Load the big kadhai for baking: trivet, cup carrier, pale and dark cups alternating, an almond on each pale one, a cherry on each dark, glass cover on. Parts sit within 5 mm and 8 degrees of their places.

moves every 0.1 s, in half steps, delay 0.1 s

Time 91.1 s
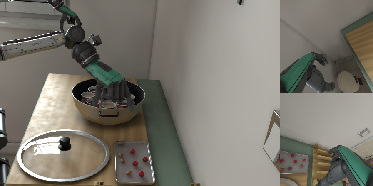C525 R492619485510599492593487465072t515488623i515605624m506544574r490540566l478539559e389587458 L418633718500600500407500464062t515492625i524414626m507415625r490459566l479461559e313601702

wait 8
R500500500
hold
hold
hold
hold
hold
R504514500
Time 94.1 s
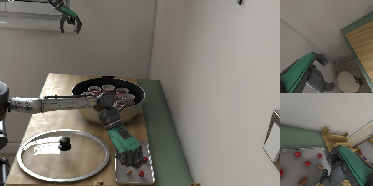C525 R508674488504600497577495437016t517523606i518565607m506544574r490540566l479539559e410615467 L418633718500600500407500464062t515492625i524414626m507415625r490459566l479461559e313602702

Rt501513496i502488495m500500497r500500497l500500498
Rt501500500i500501500m499500500r499500500l500499500
Rt500498501m500500502r500500501l500500501
R501498498m500500502
hold
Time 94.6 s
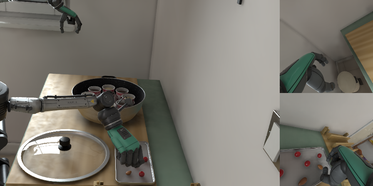C525 R508673488504600497578495437011t517528605i518565607m506543574r490540565l479539559e410615467 L418633718500600500407500464062t515492625i524414626m507415625r490459566l479461559e313602702

hold
hold
R500512500500494500500
R500526500500490500500
R500536500500492500500
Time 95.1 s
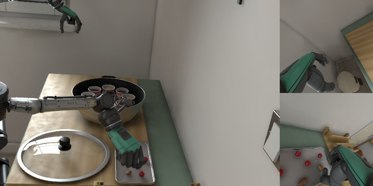C525 R508675488504600497579495439014t517526606i518567607m506543574r490540566l479539560e410615467 L418633718500600500407500464062t515492625i524414626m507415625r490459566l479461559e313602702

R499538502500494500500
R499532502
R498522499t501502500i500498500
R498512499t500505500i500496500
R500506500t500504500
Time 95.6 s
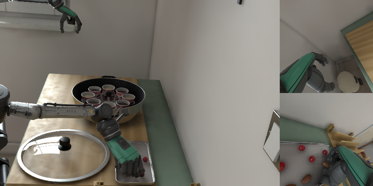C525 R508683488504600497581495442012t518528606i518566607m506543574r490540566l479539560e410617468 L418633718500600500407500464062t515492625i524414626m507415625r490459566l479461559e313602702

Rt500503500i501496500
Ri500496501
Rt500502501i500496501
Rt500502501i500495500
Rt500503501i501495500
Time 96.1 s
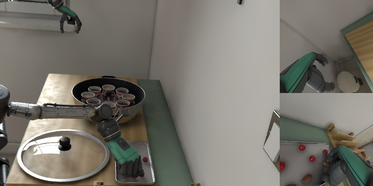C525 R508683488504600497581495442005t517532606i518560608m506543574r490540566l479539560e410617468 L418633718500600500407500464062t515492625i524414626m507415625r490459566l479461559e313602702

Rt500503500i501495500
Rt500500499i500499499
Rt500502498i500497497m500500497r500500498l500500498
Rt501502498r500500497
Rt501504499i501496499m500500497l501500497
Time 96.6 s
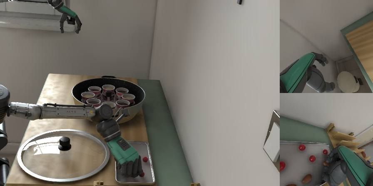C525 R508683488504600497581495442002t517534605i518557607m506544573r490540565l479539559e410617468 L418633718500600500407500464062t515492625i524414626m507415625r490459566l479461559e313602702

Rm500500497r500500497
R500498500m500500497r500500497l501500498
R500490500m500500497r500500497l500500498
R500476500
R497454510500498500500i500496498m500500497r500501498l500500498
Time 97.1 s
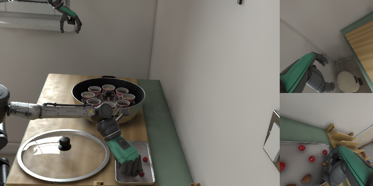C525 R508682488504600497581495442001t518534606i519557608m506544568r491540560l479539555e410617468 L418633718500600500407500464062t515492625i524414626m507415625r490459566l479461559e313602702

R493438524500496500500
R489432551500490500500
R483436578501486498500m500501499r499501498l500501499
R478446594503484499500
R477456600503484499500
